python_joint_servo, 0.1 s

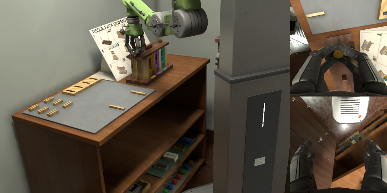R joints -17 -56 55 115 119 149 46, 261 -144 126, 0 0 -100, 0 100 0, 126, tips 18 -74 147, 18 74 147, -18 74 147, -18 -74 147. L joints 8 -18 85 40 128 137 -32, 495 258 166, 0 0 -100, 88 47 0, 0, tips 19 5 146, 18 -7 147, -18 -5 145, -18 7 146. Torso joints 737. Base. Camera -1103 723 672, 87 -27 -41, -32 -94 -7
right.servo_j([-0.294, -0.980, 0.957, 1.999, 2.076, 2.599, 0.803])
right.gripper.move(0.126)
right.move_thumb(0.018, -0.074, 0.147)
right.move_index(0.018, 0.074, 0.147)
right.move_middle(-0.018, 0.074, 0.147)
right.move_ring(-0.018, -0.074, 0.147)
left.servo_j([0.145, -0.319, 1.489, 0.705, 2.240, 2.387, -0.556])
left.gripper.move(0.000)
left.move_thumb(0.019, 0.005, 0.146)
left.move_index(0.018, -0.007, 0.147)
left.move_middle(-0.018, -0.005, 0.145)
left.move_ring(-0.018, 0.007, 0.146)
torso.move(0.737)
base.move(0.000, 0.000, 0.000)

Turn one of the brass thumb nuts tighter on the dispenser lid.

right.servo_j([-0.295, -0.986, 0.968, 1.996, 2.070, 2.607, 0.798])
left.servo_j([0.146, -0.324, 1.524, 0.664, 2.252, 2.370, -1.033])
left.move_thumb(0.019, -0.002, 0.142)
left.move_index(0.018, 0.008, 0.140)
left.move_middle(-0.018, 0.006, 0.140)
left.move_ring(-0.018, -0.005, 0.140)
torso.move(0.735)
